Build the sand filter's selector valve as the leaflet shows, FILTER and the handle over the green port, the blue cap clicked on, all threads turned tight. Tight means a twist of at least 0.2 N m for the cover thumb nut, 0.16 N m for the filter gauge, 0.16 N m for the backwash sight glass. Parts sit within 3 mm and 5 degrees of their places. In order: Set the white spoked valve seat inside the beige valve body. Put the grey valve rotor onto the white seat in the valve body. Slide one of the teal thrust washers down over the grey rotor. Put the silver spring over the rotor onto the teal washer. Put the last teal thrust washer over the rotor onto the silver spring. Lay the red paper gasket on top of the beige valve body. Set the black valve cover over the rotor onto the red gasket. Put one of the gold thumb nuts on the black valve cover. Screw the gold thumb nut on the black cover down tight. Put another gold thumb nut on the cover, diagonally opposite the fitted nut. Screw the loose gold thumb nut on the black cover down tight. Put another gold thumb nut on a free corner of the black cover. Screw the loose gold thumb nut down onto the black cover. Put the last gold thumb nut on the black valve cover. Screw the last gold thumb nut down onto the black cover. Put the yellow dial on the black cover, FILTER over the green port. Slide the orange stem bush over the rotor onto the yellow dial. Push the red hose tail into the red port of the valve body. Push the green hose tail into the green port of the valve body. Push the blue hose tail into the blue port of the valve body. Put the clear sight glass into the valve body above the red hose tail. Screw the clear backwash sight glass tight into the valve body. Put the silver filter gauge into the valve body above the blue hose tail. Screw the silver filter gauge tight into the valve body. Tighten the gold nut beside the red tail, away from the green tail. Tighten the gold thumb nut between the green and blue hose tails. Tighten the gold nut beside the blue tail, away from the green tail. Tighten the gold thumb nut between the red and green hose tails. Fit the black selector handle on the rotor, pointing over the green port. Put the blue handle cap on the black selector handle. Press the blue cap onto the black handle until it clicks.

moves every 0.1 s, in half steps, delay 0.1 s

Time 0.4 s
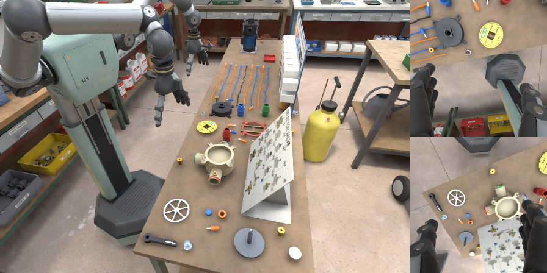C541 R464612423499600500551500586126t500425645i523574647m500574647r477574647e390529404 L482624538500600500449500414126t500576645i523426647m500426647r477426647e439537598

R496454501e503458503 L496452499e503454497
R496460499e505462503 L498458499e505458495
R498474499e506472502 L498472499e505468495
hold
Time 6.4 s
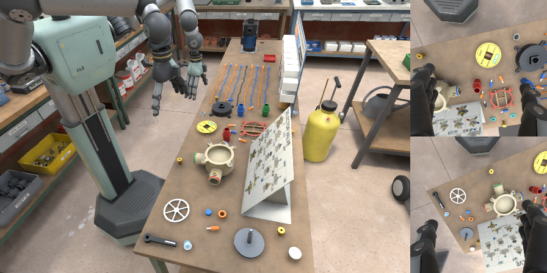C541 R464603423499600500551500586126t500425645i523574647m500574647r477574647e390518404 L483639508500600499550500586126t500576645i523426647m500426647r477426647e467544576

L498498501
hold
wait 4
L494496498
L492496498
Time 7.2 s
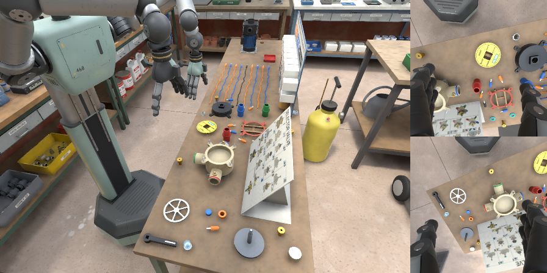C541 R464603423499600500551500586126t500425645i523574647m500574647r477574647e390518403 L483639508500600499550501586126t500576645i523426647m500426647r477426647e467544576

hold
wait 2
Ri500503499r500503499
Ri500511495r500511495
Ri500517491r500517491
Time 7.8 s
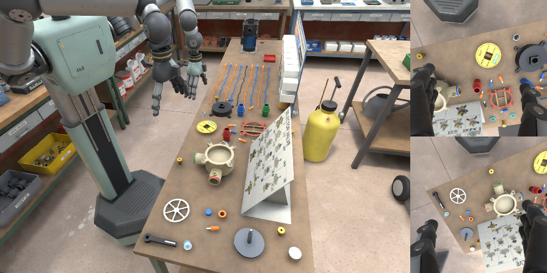C541 R464603423499600500551500586126t500425645i523574647m500574647r477574647e390518403 L483639508500600499550500586126t500576645i523426647m500426647r477426647e467544576

Ri500520489r500520489
Ri500514491r500514491
Ri500513490r500513490
Ri500506495r500506495
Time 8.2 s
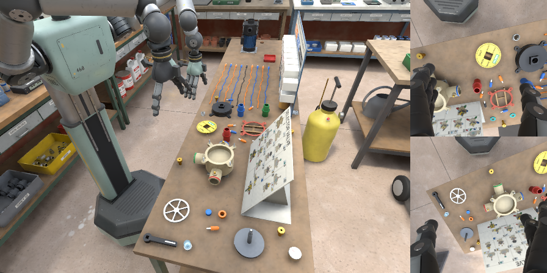C541 R464603423499600500551500586126t500425645i523595636m500574647r477595636e390518404 L483639508500600499550501586126t500576645i523426647m500426647r477426647e467544576

Ri500509492r500509492
Ri500506494r500506494
R496512493t500504500m500496500
R494534484500502500500t500507500m500493500
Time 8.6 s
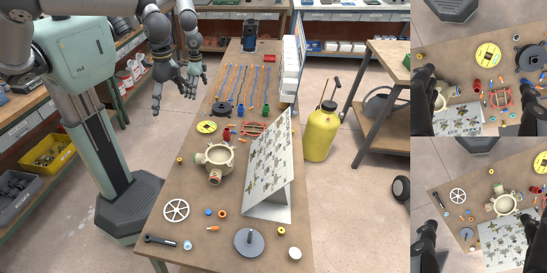C541 R464603423499600500551500586126t500424645i523600632m500574647r477600632e390518404 L483639508500600499550501586126t500576645i523426647m500426647r477426647e467544576

R494552476500504500500t500510500m500490500
R495560472501506498500t500511500m500490500
R493564469501506498500t500510500m500489500
R492568469500506500500t500508500m500489500
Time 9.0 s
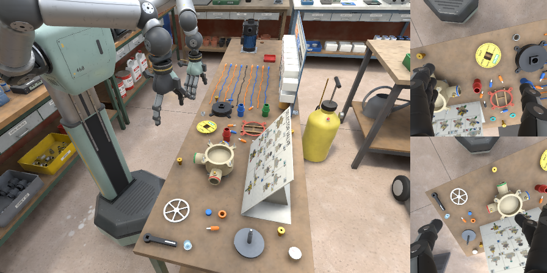C541 R464613418499600500553500585112t500434645i523598633m500563647r477598633e391523398 L483639508500600499550501586126t500576645i523426647m500426647r477426647e467544576

R493572469500506500500t500506499m500489499
R493570469501506498500t500506499m500489499e510538478
R492570467t500506499m500489498
R492570467501504498500t500507500m500489494
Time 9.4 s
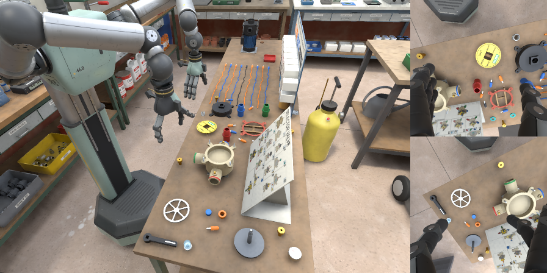C541 R463628412499600501557500582090t500442645i523598633m500550646r477598633e393531392 L483639508500600499550501586126t500576645i523426647m500426647r477426647e467544577

R492572467500506500500t500508500m500489490
R494572466500508500500t500509500m500489487
R494572467t500509496m500490489 L498498499
R494572467499506498500t500510494m500496494
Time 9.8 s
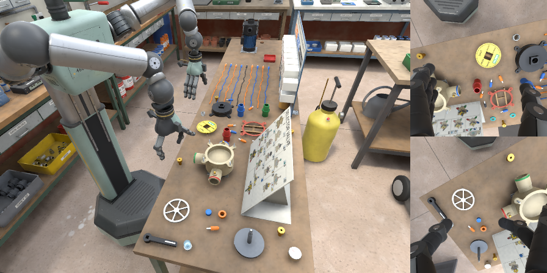C541 R462644405499600501560500580068t500450645i523598633m500536637r477598633e394541387 L483639508500600499550500586126t500576645i523426647m500426647r477426647e467544577

R494570467499506498500t500509491m500496498e507558481
R492570467500506500500t500509488m500497499
R492572467500506500500t500510489e504560485
R494572467501506498500t500508494e504564486
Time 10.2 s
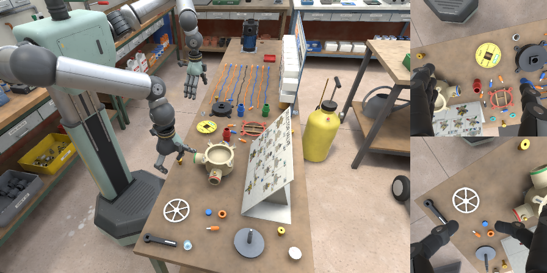C541 R461660398499600500563500577050t500462637i523598633m500530631r477598633e396552383 L483639508500600499550501586126t500576645i523426647m500426647r477426647e467544577

R496570468501506498500t500506502i500503498m500487495r500503498e504564491
R494570467t500495503i500504496m500500501r500504496
R493568469499504498500t500498499i500504496m500502501r500504496
R495566472499506498500t500501496i500503497r500503497e502560501
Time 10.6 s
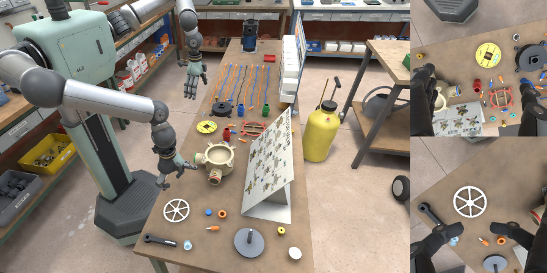C541 R460676390500600501566500575035t500469632i523600632m500522628r477600632e396564381 L483639508500600499550500586126t500576645i523426647m500426647r477426647e467544577

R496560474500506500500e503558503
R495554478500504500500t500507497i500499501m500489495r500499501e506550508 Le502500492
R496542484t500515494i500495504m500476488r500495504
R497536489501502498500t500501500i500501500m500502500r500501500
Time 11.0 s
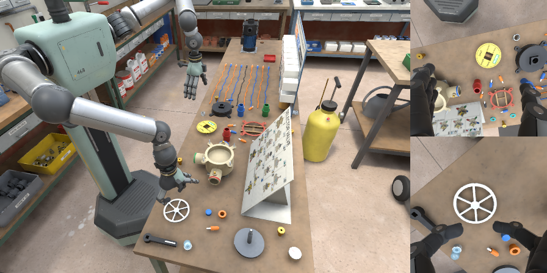C541 R460690385500600500569500572039t500470629i523602629m500526630r477602629e396576381 L483639508500600500550500586126t500576645i523426647m500426647r477426647e466545577

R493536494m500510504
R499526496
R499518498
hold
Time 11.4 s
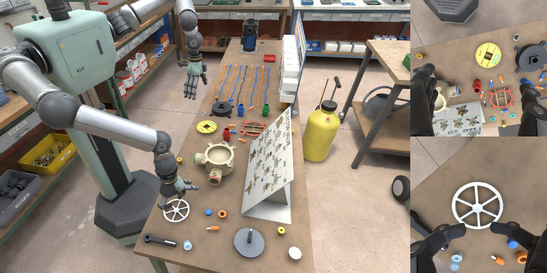C541 R460697383500600501570499571035t500472629i523602629m500525630r477602629e397581382 L483639508500600500550500586126t500576645i523426647m500426647r477426647e467544577

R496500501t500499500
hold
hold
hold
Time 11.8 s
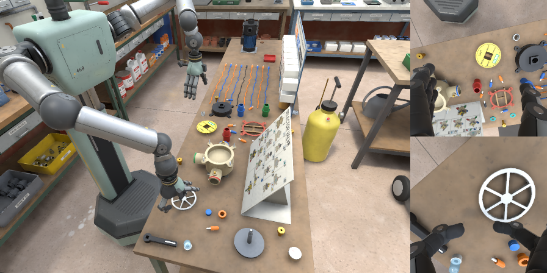C541 R459698383500600501570499572039t500471629i523603629m500528631r477603629e397582382 L483639508500600499550500586126t500576645i523426647m500426647r477426647e467544577

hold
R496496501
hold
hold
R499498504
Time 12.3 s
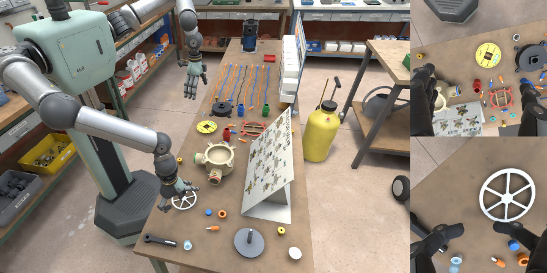C541 R459698383500600500570499572040t500470629i523603629m500528631r477603629e397582382 L483639508500600499550500586126t500576645i523426647m500426647r477426647e467544577

R508500525
R519500546
R520500551500502500500
R517498546
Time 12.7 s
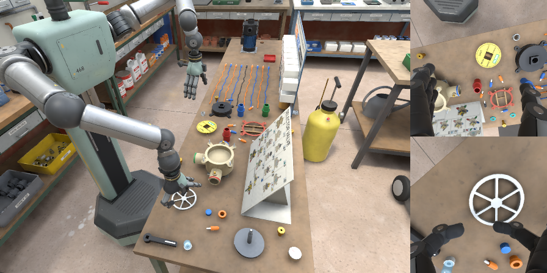C541 R462698390500600501570499571040t500470629i523603629m500528631r477603629e399583384 L483639508500600500550500586126t500576645i523426647m500426647r477426647e467544577

R513498536
R509498527
R503498513
hold
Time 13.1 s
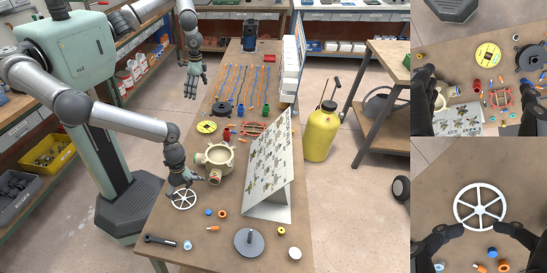C541 R465698397500600501570499571040t500470629i523603629m500528631r477603629e402584389 L483639508500600499550501586126t500576645i523426647m500426647r477426647e467544577

hold
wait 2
R498514501
R498528501
R496534501
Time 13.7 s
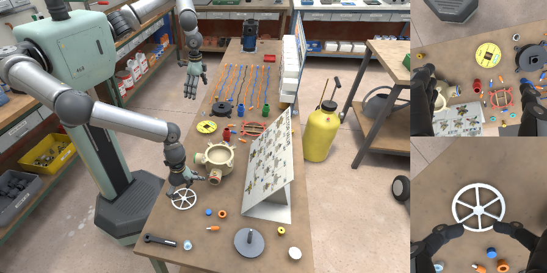C541 R466699397500600501571499571040t500470629i523603629m500528631r477603629e403585390 L483639508500600499550500586126t500576645i523426647m500426647r477426647e467544577

R498532499e511524521
R498534501e510526523
R498530499e509526523
R496522499e504524516
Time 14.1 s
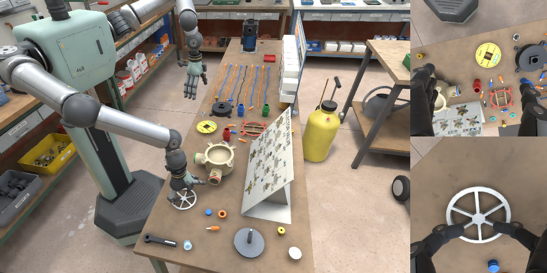C541 R465707397500600501570500571040t500470629i523603629m500528631r477603629e404590393 L483639508500600499550501586126t500576645i523426647m500426647r477426647e467544577

R496512499e503520511
R496508499e502518509
R498506499e501516511
Re502512509
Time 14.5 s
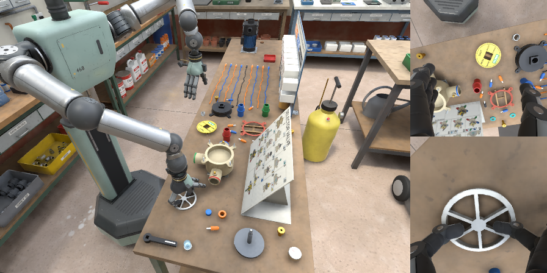C541 R465711397500600501570499571040t500470629i523603629m500528631r477603629e404593395 L483639508500600499550501586126t500576645i523426647m500426647r477426647e467544577

hold
hold
Rt500503500m500498500
R496502499t500506500m500495500
Rt500509500m500491500
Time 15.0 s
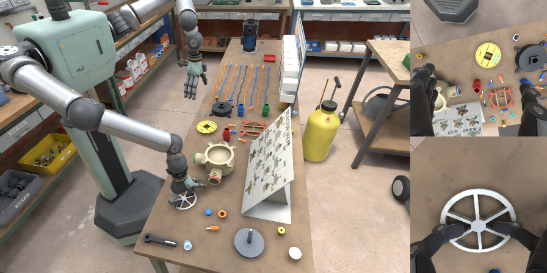C541 R465711397500600500570500571039t500471629i523603629m500528631r477603629e404594395 L483639508500600499550501586126t500576645i523426647m500426647r477426647e467544576

Rt500512500m500489500
Rm500493500
Rt500506500m500499500
Rt500498499i500498501m500496498r500498501
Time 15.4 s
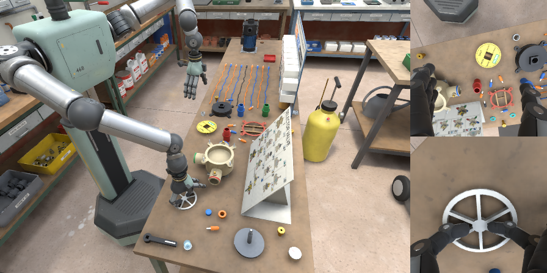C541 R465711397500600500571500571022t500479629i523603629m500519631r477603629e404594396 L483639508500600499550501586126t500576645i523426647m500426647r477426647e467544576

Rt500498498i500494505m500494497r500494505
R496502501500500500500t500499498i500494505m500493497r500494505
Rt500501499i500494505m500494499r500494505
Ri500494505r500494505
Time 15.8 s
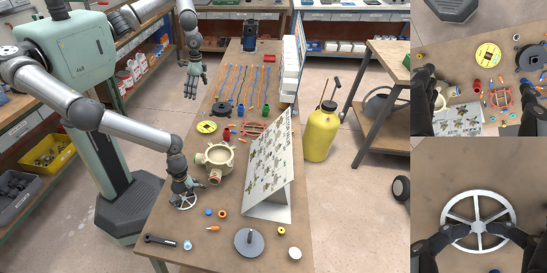C541 R466712397500600500571500571022t500478628i523598633m500518630r477598633e404595396 L483639508500600500550500586126t500576645i523426647m500426647r477426647e467544576

Ri500494505r500493505
Rt500503499i500493505m500494498
Rt500504499r500493504
Ri500496503r500493504
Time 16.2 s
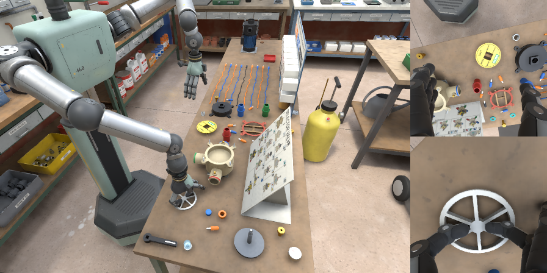C541 R466711398501600501570499571022t500477629i523594636m500517630r477594636e404594395 L483639508500600499550501586126t500576645i523426647m500426647r477426647e467544577

Ri500494504r500493504
hold
Ri500496502r500494504
R493500496i500496503r500494504
R493494496i500495504m500493497
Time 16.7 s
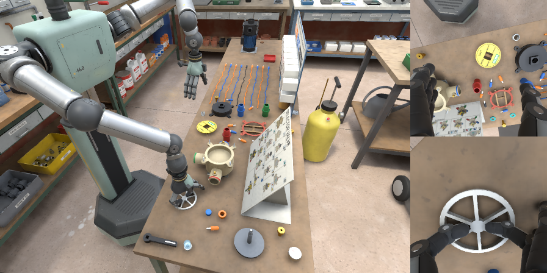C541 R466711398501600501570498571021t500478629i523593637m500517631r477591638e404594395 L483639508500600499550501586126t500576645i523426647m500426647r477426647e467544576

R495486497
R496482499i500499501r500493504
R496478501
R496464501
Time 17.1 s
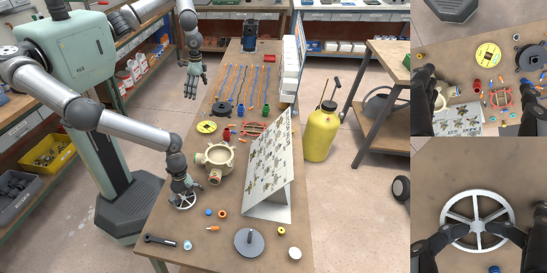C541 R465709397500600501570499571021t500477629i523589640m500516631r477586641e404593394 L483639508500600500550500586126t500576645i523426647m500426647r477426647e467544576

R496452501
R496446499
R496452499
R496470499
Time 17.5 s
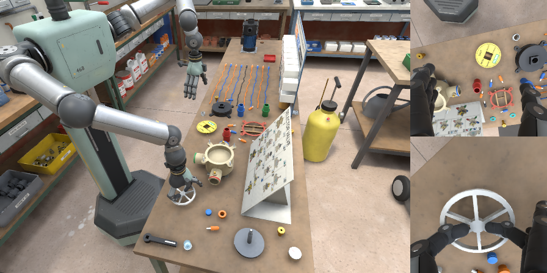C541 R465700397500600500570500571021t500477629i523590639m500516631r477583642e402587390 L483639508500600499550501586126t500576645i523426647m500426647r477426647e467544577

hold
hold
R498498499
R496496499500498500500
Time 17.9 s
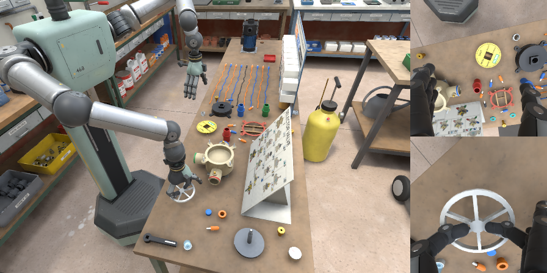C541 R465697397500600500570500571021t500477629i523590639m500516631r477583642e402584389 L483639508500600499550501586126t500576645i523426647m500426647r477426647e467544577

R486482496500480500500
R473468491500462500500
R468460488500454500500
R468460490500454500500e485454478
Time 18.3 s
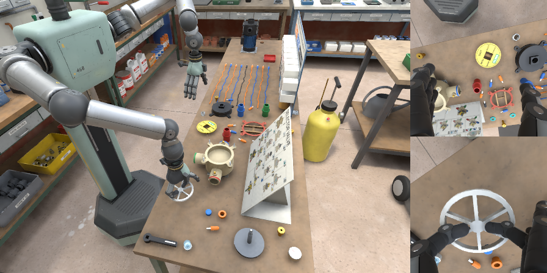C541 R463693396500600500559500580021t500477629i523590639m500516631r477583642e400581385 L483639508500600499550501586126t500576645i523426647m500426647r477426647e467544577

R470458490500452500500
R470458490500452500500
R470460490500452500500
R468460488500452500500
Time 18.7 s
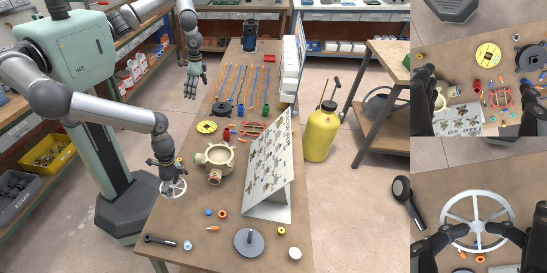C541 R457685394500600500528500596021t500477629i523590639m500516631r477583642e395570380 L483639508500600499550501586126t500576645i523426647m500426647r477426647e467544576

R468460490500452500500e474470479
R468458490500452500500e473476478
R470458490499452502500
R471460491500454500500
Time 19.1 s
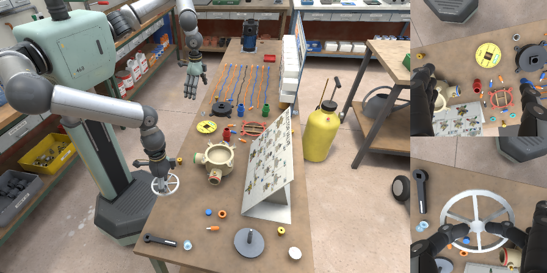C541 R451676392501600500492500600021t500477629i523590639m500516631r477583642e389563374 L483639508500600500550500586126t500576645i523426647m500426647r477426647e467544577

R473466491500458500500
R475468492500462500500e480482489
R481474493500470500500e481496487
R485478494500476500500
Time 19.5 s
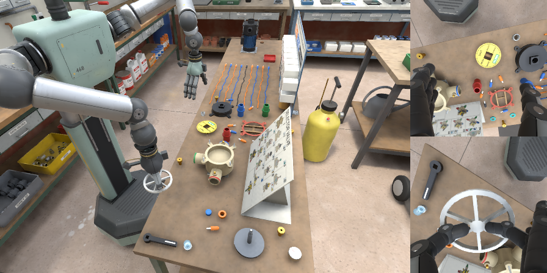C541 R446669390500600500460500592021t500477629i523590639m500516631r477583642e384557371 L483639508500600499550501586126t500576645i523426647m500426647r477426647e467544576

R488488497499486502500
hold
R498498501500500500500
hold
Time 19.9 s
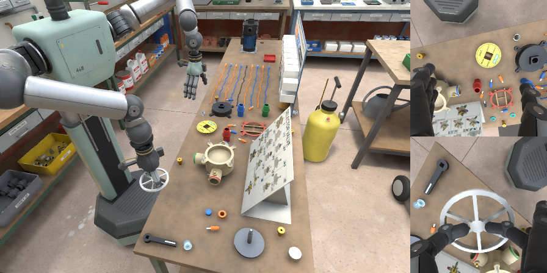C541 R444666389500600500450499586021t500477629i523590639m500516631r477583642e382556370 L483639508500600500550500586126t500576645i523426647m500426647r477426647e467544576

B500500501
B502496509
B506491523
B511484539
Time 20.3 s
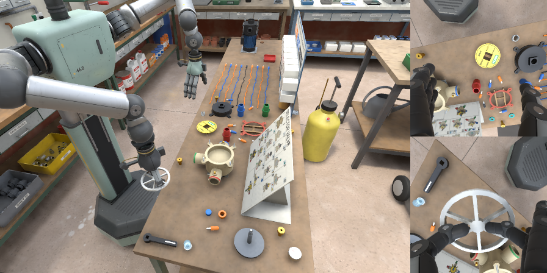C541 R446666390500600500448500586021t500477629i523590639m500516631r477583642e382556369 L483639510500600499549501587126t500576645i523426647m500426647r477426647e466544577

B514479552
B517475563
B519473568
B519473568
